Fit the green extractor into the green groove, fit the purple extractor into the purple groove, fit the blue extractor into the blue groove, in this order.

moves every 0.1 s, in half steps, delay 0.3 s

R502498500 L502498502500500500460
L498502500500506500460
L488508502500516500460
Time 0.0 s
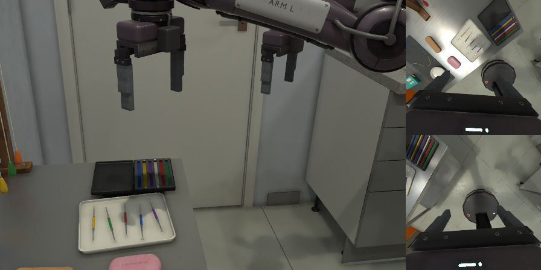C525 R548572480500600500559500581110e637527494 L483558415500600500559500581110e569526400

R504500501 L473518506500524500500
L455530509500530502500
L439542513500534502460
L429550513500536500460
L431546512500538502460
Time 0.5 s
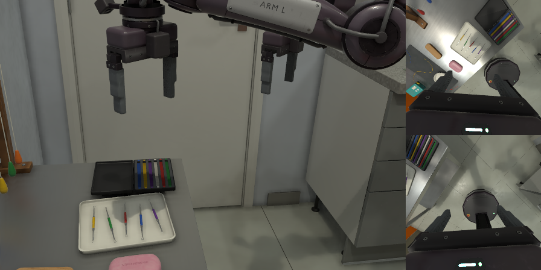C525 R548572480500600500559500581110e637527494 L477563416500600500572500570083e564525404

L443538510498536502461
L463526508498532502500
L480512504500526502500
L492502502500516502500
L500498500500508502500
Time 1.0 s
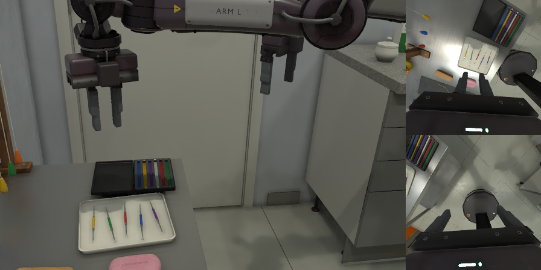C525 R548572480500600500559500581110e637527494 L460575419501600499591499542015e550519410

L502498500500502502500
hold
hold
hold
L504498501
L506496501
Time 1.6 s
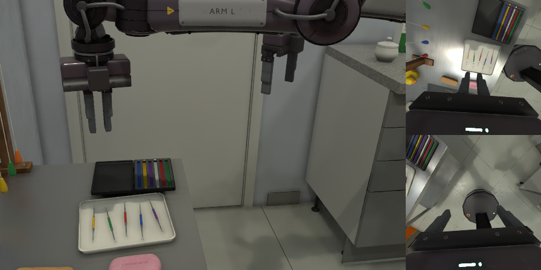C525 R548572480500600500559500581110e637527494 L458575419500600500594500535015e549519410

hold
L504496501
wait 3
R502506502e496508499 L504506499e494504501
R502520502e496520499 L504518499e494518501
R502532500e496534499 L502530502e494532501
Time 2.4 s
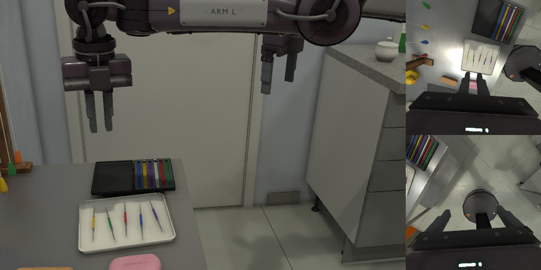C525 R548572480500600500559500581110e637527494 L459575419500600500594500535015e550519410

R502542500e496540499 L502540502e494538501
R502552500e498542500 L502550500e494538501
R504548501e498540500 L504546499e494538501
R504540501e498540500 L504538499e496538501
R504536501e496540499 L504536501e496538501
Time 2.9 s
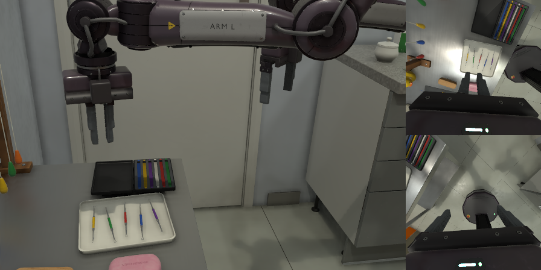C525 R548581480500600500559500581110e637536494 L459584419500600500594500535015e549528410

R504540499e496540499 L504540501e494538501
R502540500e496540499 L502540502e494538501
R502538500e496540499 L502536500e494538499
R502538502e496540499 L502536500e494538499
R502540502e496540499 L502538500e494538501
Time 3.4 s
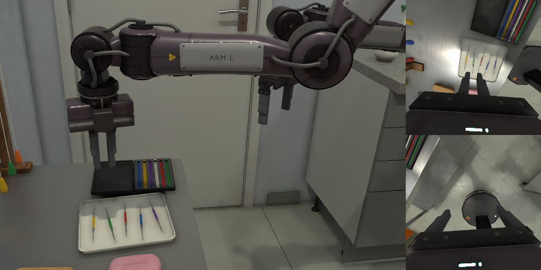C525 R548593480500600500559500581110e638547495 L459596419500600500594500535015e550539410

R502540500e496540499 L502538500e494538501
R502536500e496540499 L504534501e496538501
R502526502e496540499 L504526501e496538501
R502514502e496526499 L502514502e496524499
L502502500
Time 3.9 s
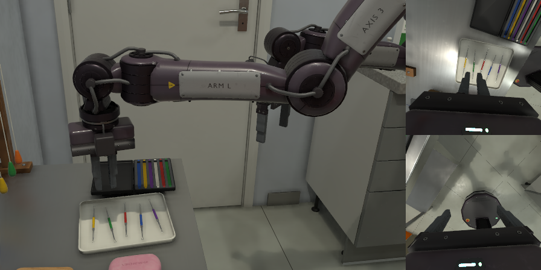C525 R548604480500600500559500581110e637559494 L459607419500600500594500535015e550550410

hold
hold
R504500499
hold
L502502502
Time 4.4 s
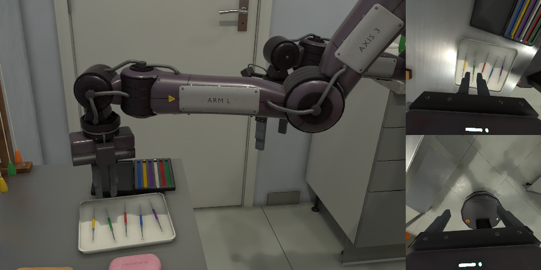C525 R548607480500600500559500581110e637562494 L459610419500600500594500535015e550554410

L504508499
L505518497
L507532494
L509544494
L507550494
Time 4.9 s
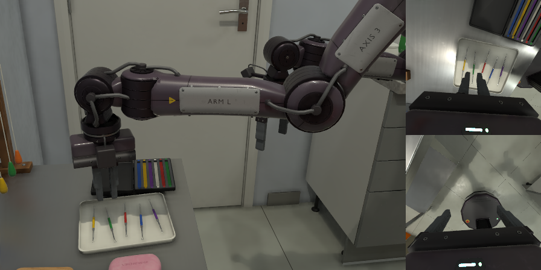C525 R548607480500600500559500581110e637562494 L459612419500600500594500535015e550554410

L505546497
L504536497
L502524500
L502510500
L502502502
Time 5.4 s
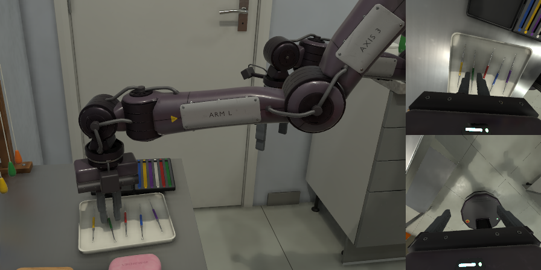C525 R548607480500600500559500581110e637562494 L460624418500600500594500535015e550554410

hold
hold
L504500499500500500485
L504496501
hold
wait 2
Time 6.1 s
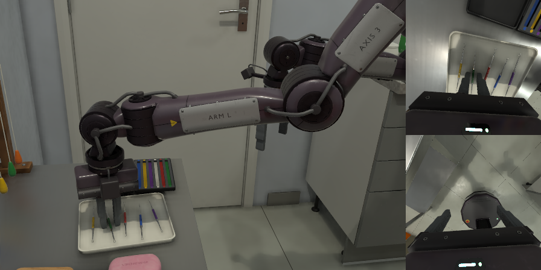C525 R548607480500600500559500581110e637562494 L460626418500600500594500535015e549554410

L502496500
hold
hold
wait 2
L504484501
L505470505
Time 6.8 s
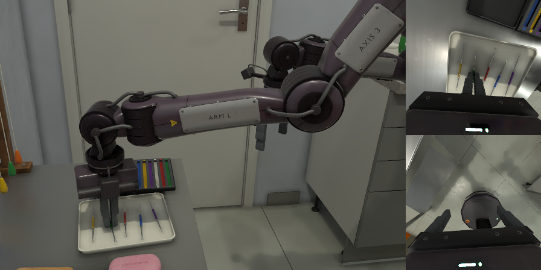C525 R548607480500600500559500581110e637562494 L460626418500600500594500535004e549554410

L516460525500504500500
L527458550500506500500
L540470573500508500500
R502498502 L548486590500512498500
L549498598500512498500
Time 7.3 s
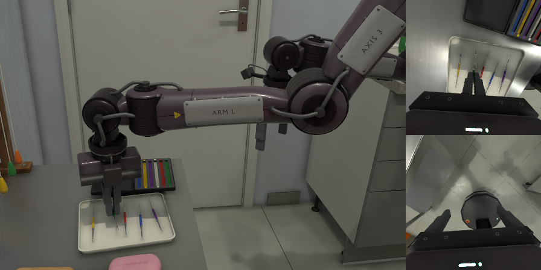C525 R548607480500600500559500581110e637562494 L463618423499600500594501533004e553556411

L547498598500512500500
L549498596500512500500
L551500596500512500500
L548500592502510500500
L542502583502508500500
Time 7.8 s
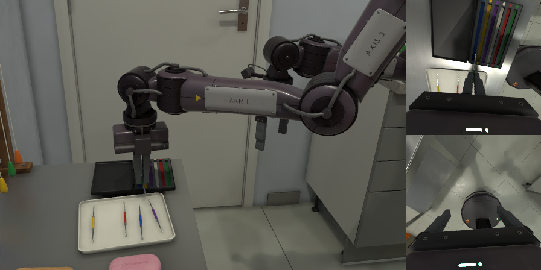C525 R548607480500600500559500581110e637562494 L475617449500600499597500522004e560558416

L531508559
L520512535
L510510516
L505504505
hold
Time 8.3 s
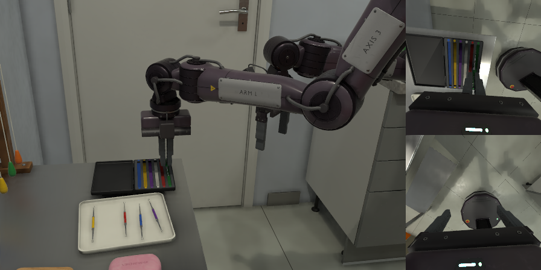C525 R548607480500600500559500581110e637562494 L484619468500600500599500517004e562558421

hold
L502498500
hold
L502500500
L502504500
L500508500
L500514500
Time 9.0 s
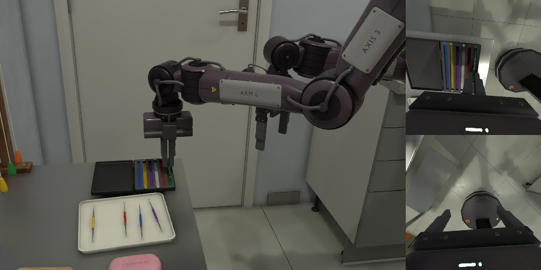C525 R548607480500600500559500581110e637562494 L485620469500600500599500517004e562558422

L502518502500502502500
L504512501
L502504500
L502500500
hold
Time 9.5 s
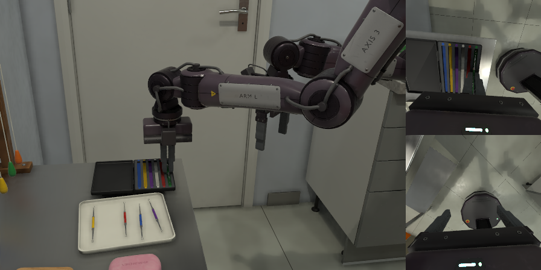C525 R548607480500600500559500581110e637562494 L485624469500600500599500516004e562558422

hold
L502498500500500500511
hold
hold
hold
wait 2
